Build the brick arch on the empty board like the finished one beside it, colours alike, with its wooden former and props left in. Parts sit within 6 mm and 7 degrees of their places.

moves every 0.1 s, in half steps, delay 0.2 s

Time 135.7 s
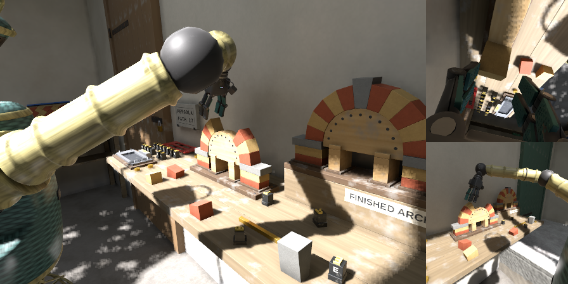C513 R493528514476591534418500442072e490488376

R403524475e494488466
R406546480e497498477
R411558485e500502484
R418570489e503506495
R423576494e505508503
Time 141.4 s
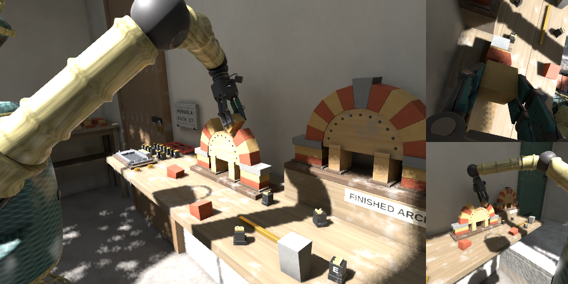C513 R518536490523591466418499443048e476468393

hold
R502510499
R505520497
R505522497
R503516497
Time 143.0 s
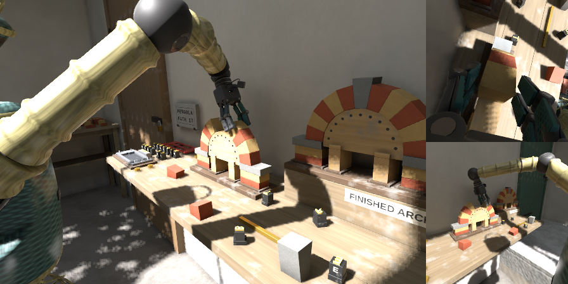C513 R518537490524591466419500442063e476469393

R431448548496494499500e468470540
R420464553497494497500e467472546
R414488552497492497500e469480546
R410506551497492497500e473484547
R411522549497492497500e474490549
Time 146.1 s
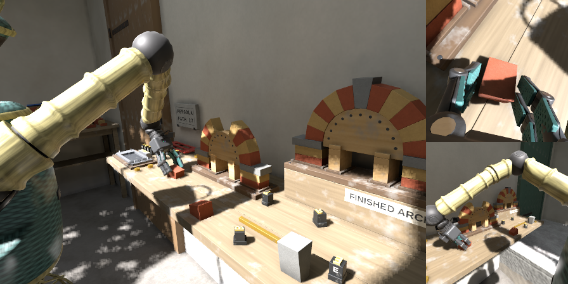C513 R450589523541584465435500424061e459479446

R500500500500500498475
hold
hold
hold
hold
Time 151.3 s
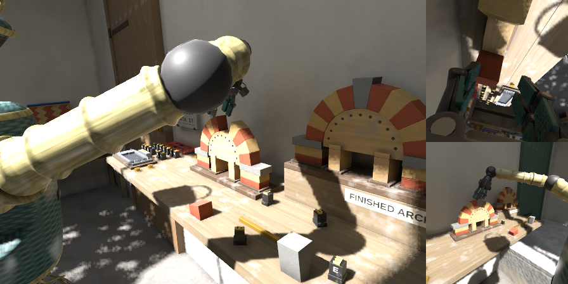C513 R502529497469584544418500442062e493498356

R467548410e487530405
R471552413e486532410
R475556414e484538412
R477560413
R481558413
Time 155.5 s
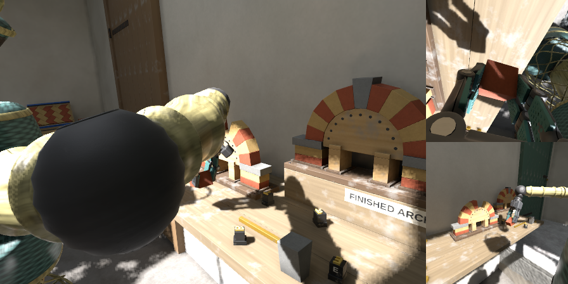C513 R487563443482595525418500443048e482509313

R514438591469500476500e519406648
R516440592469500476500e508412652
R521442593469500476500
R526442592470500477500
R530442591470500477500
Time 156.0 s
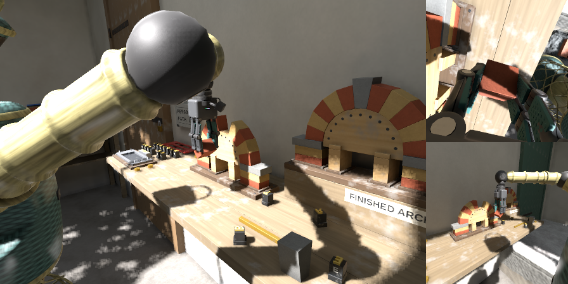C513 R491547467503600495418499443048e486485354

R539446589469500476500e471448651
R548452587469498476500e466458648
R559464575470498479500e446446637
R563476558474498480500e428436625
R554488533481498483500e436448588
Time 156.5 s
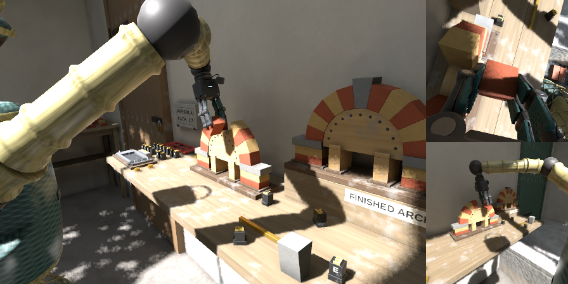C513 R502533491522592467418499442048e477469395

R542500514489498487500e457468554
R526504502e478484524
R511502498
R500498498500500500500
R498498500
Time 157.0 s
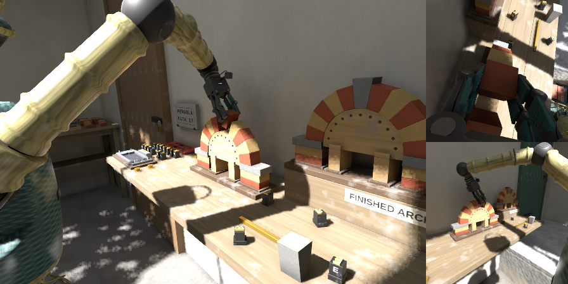C513 R513532498531584456418500442048e467462408

R500500500
R500510498
R501520496
R503522497
R502518499
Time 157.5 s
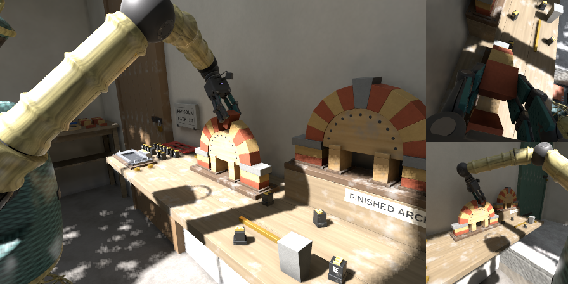C513 R513533497531584455418500442048e467462408

R500510498
R499506498500502500514
hold
hold
hold
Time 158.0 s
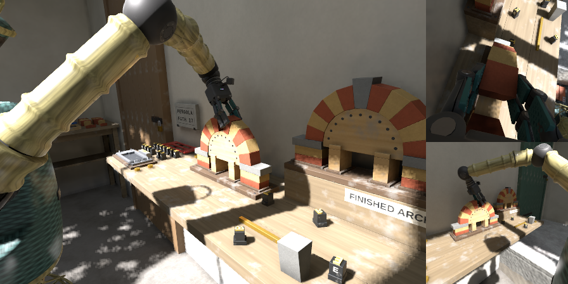C513 R513537497531584455418500443052e468463408

hold
hold
R500480502
R499460498502500500510e494490492
R503452476504506501500e489478475
R516454448505514503500e480464462
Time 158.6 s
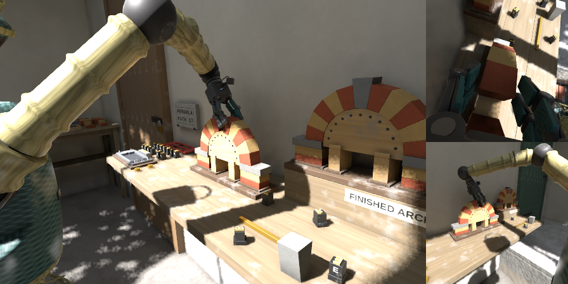C513 R513534497531584455418500443062e467462407

R524468421507524506500e489468440
R528482404511530507500e506484419
R531498394511534505500e516496405
R529506392511536505500e517504401
R524514397513534505500e514508403
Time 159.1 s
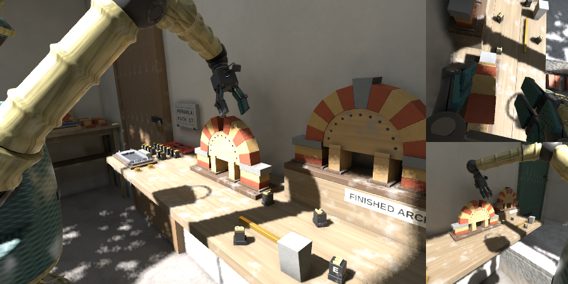C513 R519526478519588457408500460072e467456389

R522518398514534503500e511510400
R520522396512536503500e509512397
R518528395512536503500e505516399
R518530397512534501500e501518398
R515532399513534499500e497522397
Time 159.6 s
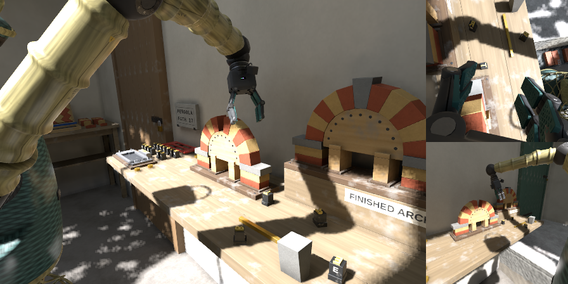C513 R525531449503593465400500492072e469459361

R513534400513534499500e493524396
R512536402513534499500e491528397
R512538404511532498500e493542396
R511538408511532496500e491550395
R509540408511532496500e485548398
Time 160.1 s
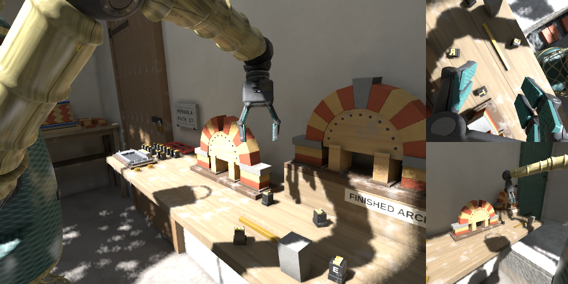C513 R529541421494597477403500525072e468467332

R508542403512534494500e476546400
R506544403512534494500e472550399
R506546405510534494500e469554403
R506550405510534492500e465560404
R505550407508534492500e462566407
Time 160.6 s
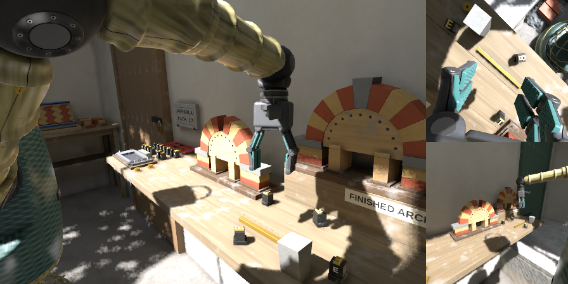C513 R531553395493599491416500554072e461481304

R506546411508530492500
R506544419506526493500
R506536438503518495500
R505524460
R505510481
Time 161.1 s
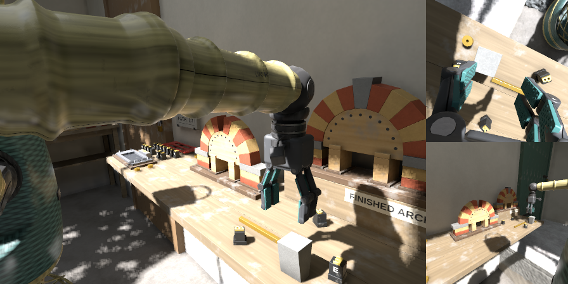C513 R533566371499600500434499576072e452499282

hold
hold
hold
hold
hold
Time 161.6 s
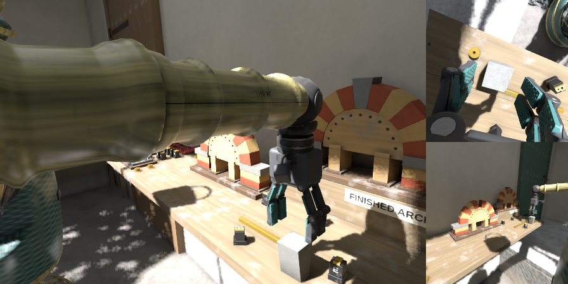C513 R534568367500600500435500576072e451500281

R500514500500502500494e505514497
R500528502e507516497
R500538502
R500536502
R498526501
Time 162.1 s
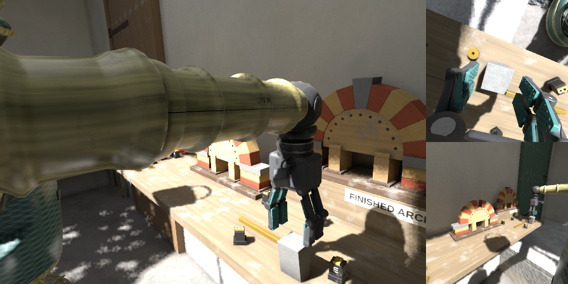C513 R534572367500600500436500577066e452503280

R498516501
hold
R500502500
R500498500500500500470
hold
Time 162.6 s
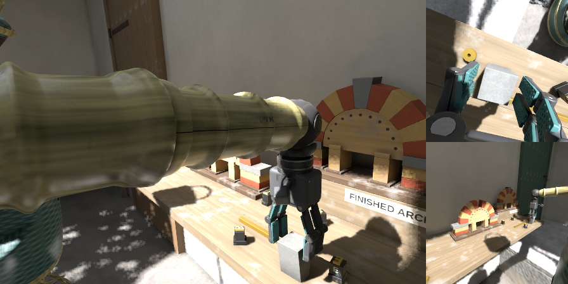C513 R534578367500600500436500577066e453504280

hold
R500500502
hold
hold
R500480502
R499460504
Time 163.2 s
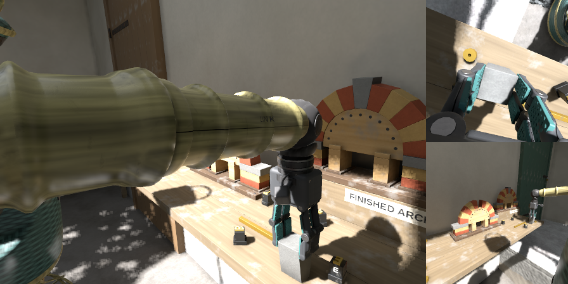C513 R534578367500600500436500577048e453504281

R495444523500494500500e501476513
R490438545500488500500e509464525
R486436569498480500500e515450541
R482436586500470500500
R480436596500466500500
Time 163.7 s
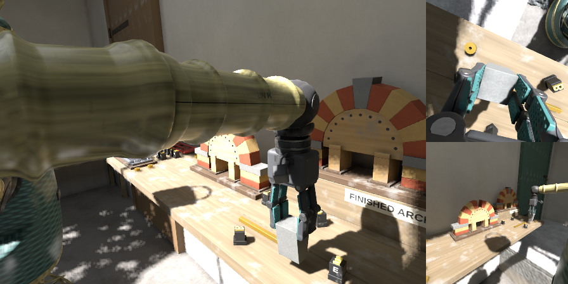C513 R534566373500600500431500573048e454495286

R482440596500466500500
R482444594502466500500e523454559
R483446592502466500500e523460559
R483448592502466499500e520460562
R481448598500466498500e520460566
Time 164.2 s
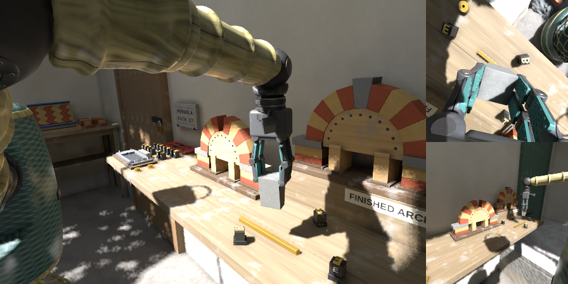C513 R528550399499600499412500547048e460480303

R479446600500466500500e521462570
R481450598500466500500
R482452596502466500500
R480450596502466500500e516472572
R479450598500466500500e516476573
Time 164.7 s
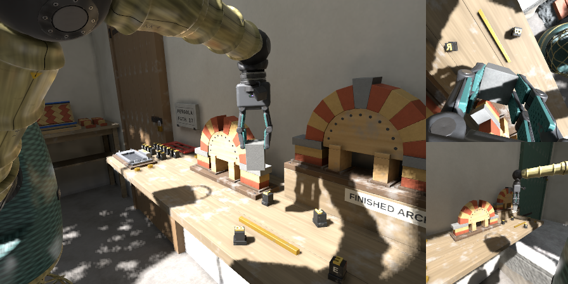C513 R524537425500600499401500517048e465469323

R479454598500466498500e515476577
R481456598502466499500e513478577
R479454600502466500500e512480581
R479456600500466500500e511482585
R479458600500468500500e509486584
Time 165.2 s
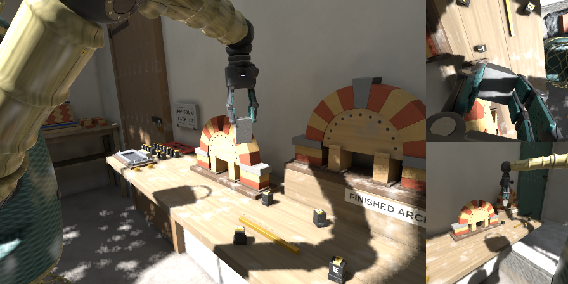C513 R518524452500600500401500484048e469463345

R478460602500466498500e508490588
R479462600500466498500
R478466602502468500500
R480470602502470500500
R482482596500480498500e502502589
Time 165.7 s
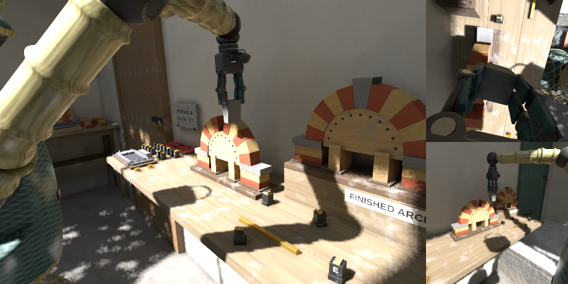C513 R513514480500600499412500453048e471460370

R486494587500492498500
R492508562
R496516536
R499510512
hold
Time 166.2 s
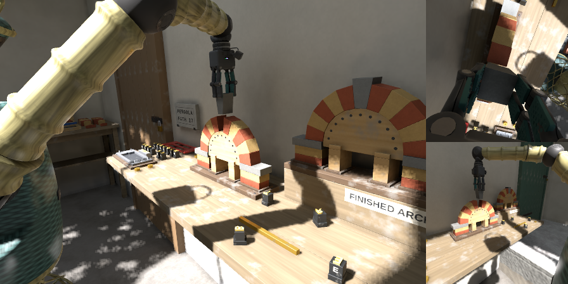C513 R509512502500600499418500443048e471461389

R500498500
hold
R500500500
R499514498
R499528498
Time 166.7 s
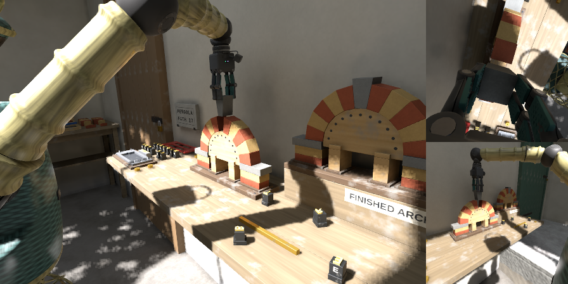C513 R509514503500600500418500443048e471461389

R498538500500500502500
R498542501e516518493
R498540500e516518493
R500536498
R498526500
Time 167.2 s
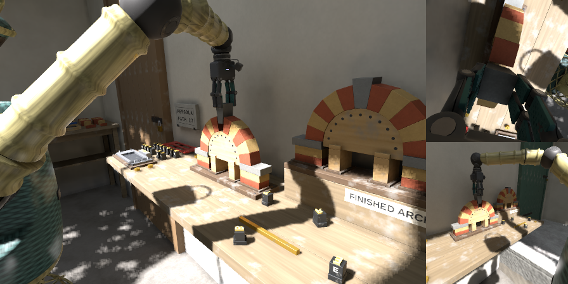C513 R509523503499600500418499443048e474465388

R498516501500500500514
R500506500
R500500500
hold
hold
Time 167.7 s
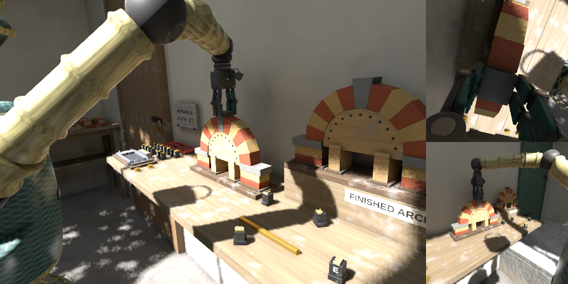C513 R509528503499600500418499443062e475466388

hold
R497482495
R493462486500498500528
R478450460
R464450432e482474426
R454458415e482478408
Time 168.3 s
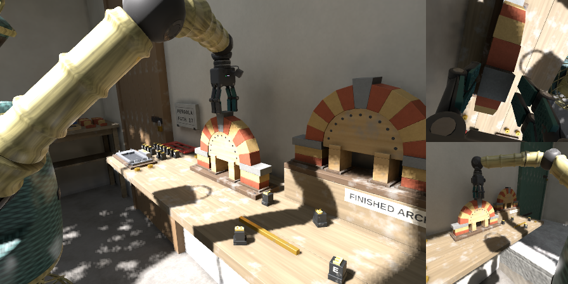C513 R508523500499600500418499442068e473462383

R449468412e481480405
R449474420e480484411
R453474428
R466478445
R478484464
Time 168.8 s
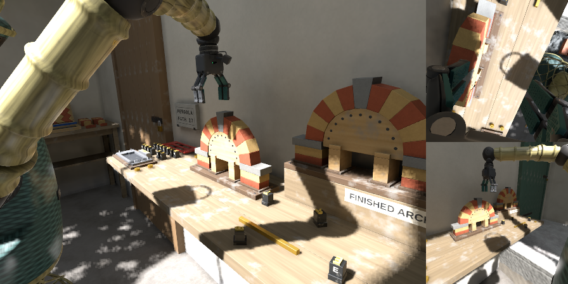C513 R495514479500600501419500442090e468457359

R489494485
R497500497
hold
hold
hold
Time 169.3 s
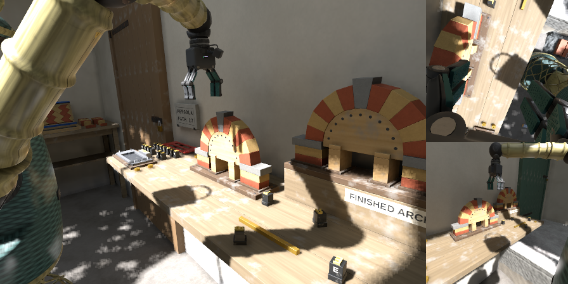C513 R491511472500600500419500442090e466456354

hold
hold
hold
hold
hold
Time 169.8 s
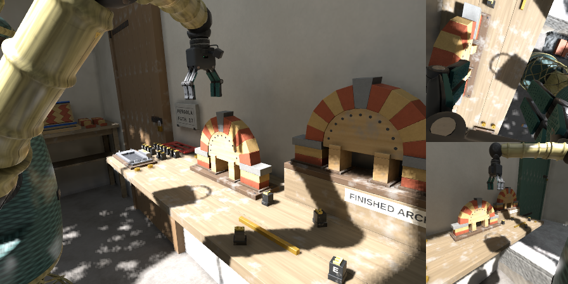C513 R491511472499600500418499442090e466456355

hold
hold
hold
hold
hold
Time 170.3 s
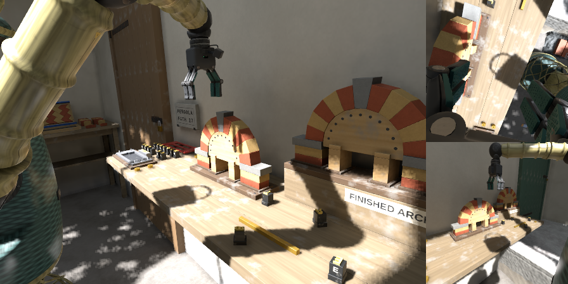C513 R491511472499600500418499442090e466456355

done
